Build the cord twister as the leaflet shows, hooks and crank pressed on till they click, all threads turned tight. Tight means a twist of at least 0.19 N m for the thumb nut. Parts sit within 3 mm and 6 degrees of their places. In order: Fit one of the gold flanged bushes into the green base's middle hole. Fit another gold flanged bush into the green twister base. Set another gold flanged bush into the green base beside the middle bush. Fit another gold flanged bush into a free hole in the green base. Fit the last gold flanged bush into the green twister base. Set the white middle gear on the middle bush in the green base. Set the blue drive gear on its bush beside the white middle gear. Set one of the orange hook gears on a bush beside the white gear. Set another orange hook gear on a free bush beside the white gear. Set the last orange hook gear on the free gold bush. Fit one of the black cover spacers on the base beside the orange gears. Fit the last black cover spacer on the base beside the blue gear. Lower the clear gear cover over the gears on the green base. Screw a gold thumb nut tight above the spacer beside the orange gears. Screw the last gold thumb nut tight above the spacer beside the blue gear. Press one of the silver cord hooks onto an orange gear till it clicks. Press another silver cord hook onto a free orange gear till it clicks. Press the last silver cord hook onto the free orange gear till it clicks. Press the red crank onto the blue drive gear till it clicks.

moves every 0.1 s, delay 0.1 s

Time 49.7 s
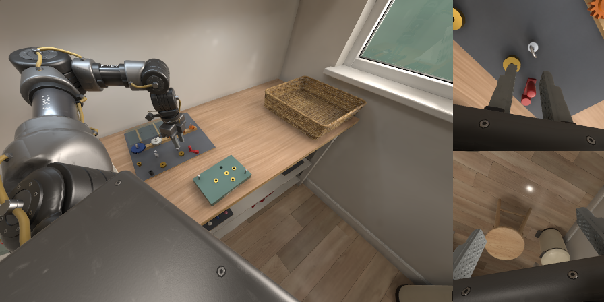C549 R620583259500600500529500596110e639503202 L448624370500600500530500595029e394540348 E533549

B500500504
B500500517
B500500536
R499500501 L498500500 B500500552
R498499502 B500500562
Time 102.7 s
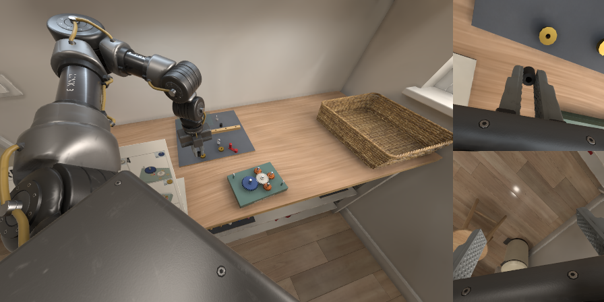C549 R620583260500600500529500596110e640503202 L476618349499600500593500537015e418527358 E533549

L563500477500513499500e574488509
L561500477500513499500e572491503
L562500477500513499500
L562500479500512500500
L562500479500512500500
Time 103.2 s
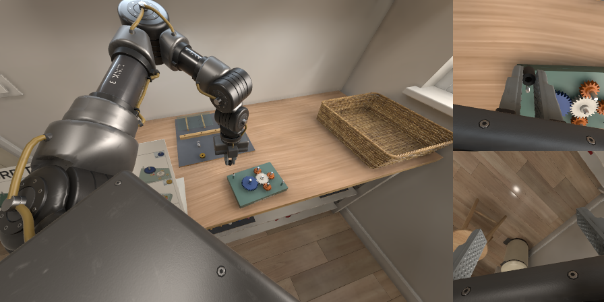C549 R620583260500600500529500596110e640503202 L507618338500600500599500515015e455522362 E533549

L562500479499513499500e562499485
L561500479500513499500e559499481
L561499479500513499500e557500477
L558500479500512499500e553502475
L553500481500510499500
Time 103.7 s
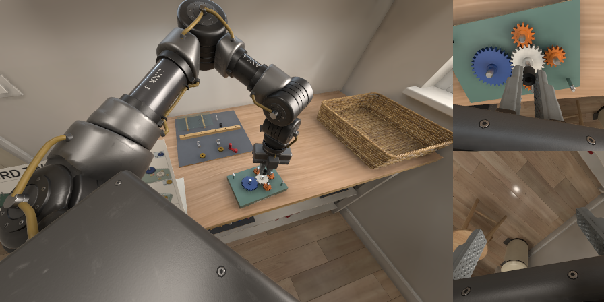C549 R620583260500600500529500596110e639503202 L542618327500600500600500490015e492522351 E533549

L539502486500508499500
L524504492500505499500
L510504497
hold
hold
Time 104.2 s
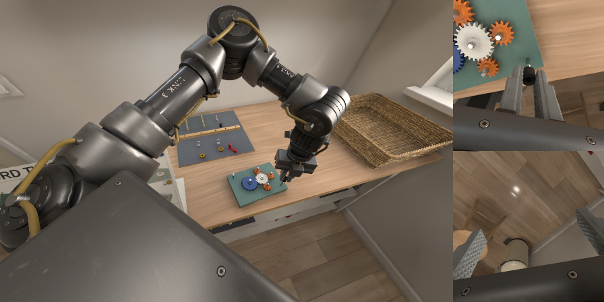C549 R620583260500600500529500596110e640503202 L554620322500600500598500483015e503524345 E533549

hold
hold
L500503500
L499506501
L499508501
L499508500
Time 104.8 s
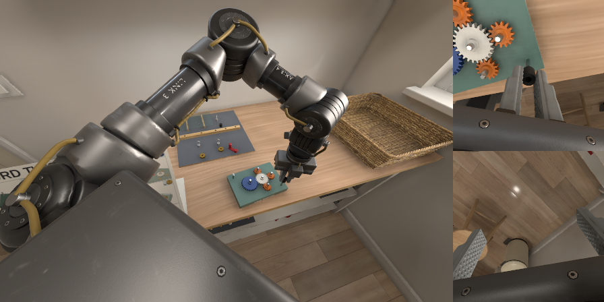C549 R620583260500600500529500596110e640503202 L553621323500600500598500483015e503525346 E533549

L500512500
L500515500
L500516500
L500514500
L499508500
